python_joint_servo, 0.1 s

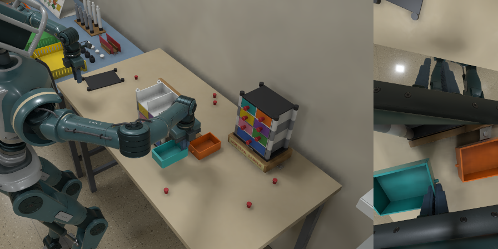R joints 106 62 -120 93 -83 75 119, 473 -377 88, 0 0 -100, 100 -2 0, 2. L joints 102 62 -101 134 -86 86 -109, 324 216 137, 0 0 -100, -1 -100 0, 20. Torso joints 402. Base. Camera -140 -1168 1088, 46 59 -66, 80 -61 2
right.servo_j([1.856, 1.081, -2.089, 1.615, -1.445, 1.304, 2.072])
right.gripper.move(0.002)
left.servo_j([1.782, 1.077, -1.771, 2.338, -1.506, 1.497, -1.900])
left.gripper.move(0.020)
torso.move(0.402)
base.move(0.000, 0.000, 0.000)

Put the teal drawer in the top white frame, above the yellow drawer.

right.servo_j([1.917, 1.108, -2.099, 1.656, -1.423, 1.351, 1.928])
right.gripper.move(0.000)
left.servo_j([1.783, 1.077, -1.771, 2.338, -1.505, 1.498, -1.900])
